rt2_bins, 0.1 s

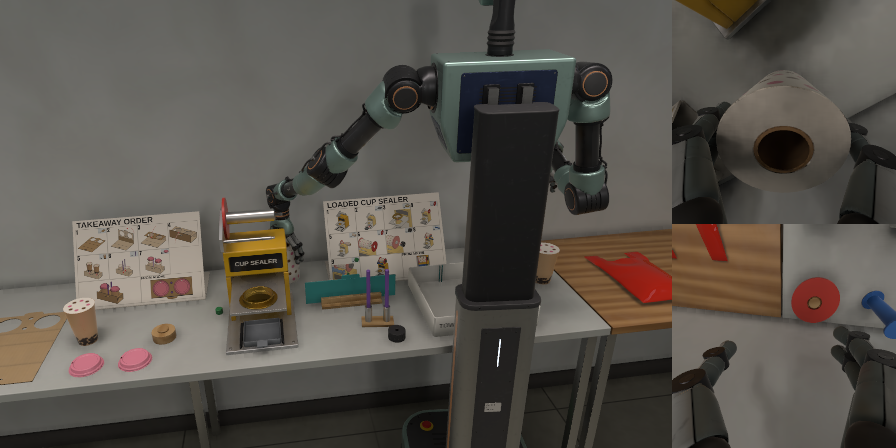R 449 -298 1020, 31 -12 -94, -17 97 -18, 107, tips 0 -63 145, 12 62 147, -12 62 147. L 379 608 852, 0 0 -100, 52 86 0, 114, tips 0 66 145, 12 -64 147, -12 -65 147. Base. Camera -1356 439 1760, 91 -1 -42, -3 -100 -3

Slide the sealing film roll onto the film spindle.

0 128 128 128 128 128 128 37 128 128 128 128 128 128 128 128 128 128 128 128 128 128 128 41 128 122 128 128 132 127 128 132 128 128 128 128
